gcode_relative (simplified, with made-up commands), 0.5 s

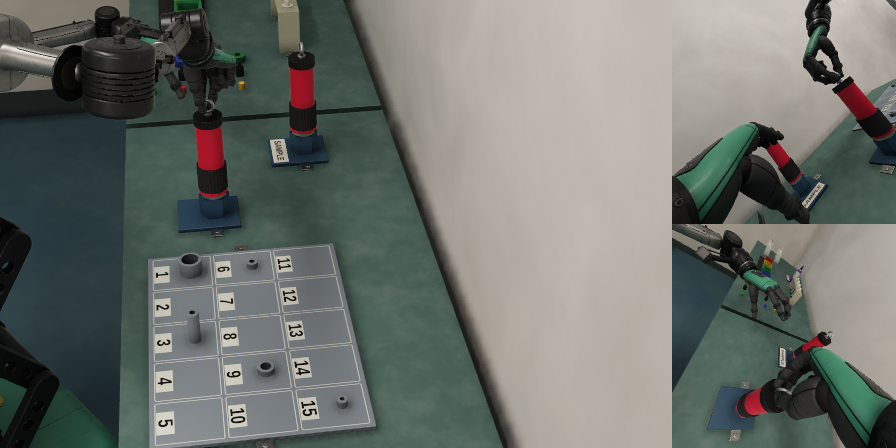R 449 -214 228, -2 0 -100, 82 57 -2, 2, tips 15 38 124, 23 55 125, 6 56 125, -10 41 63, -22 39 57. L 570 -13 156, 26 -66 -70, -26 65 -71, 96, tips 15 12 123, 21 -106 124, 4 -106 125, -12 -107 122, -28 -104 102. Base. Camera -525 -1660 1184, 54 61 -58, 75 -67 0

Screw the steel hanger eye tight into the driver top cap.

T1 G91 G1 X3.8 Y-0.3 Z-0.2 A-0.4 B-0.5 C-49.5 S1.0
T1 M100 (thumb) 0.1 -1.1 0.4
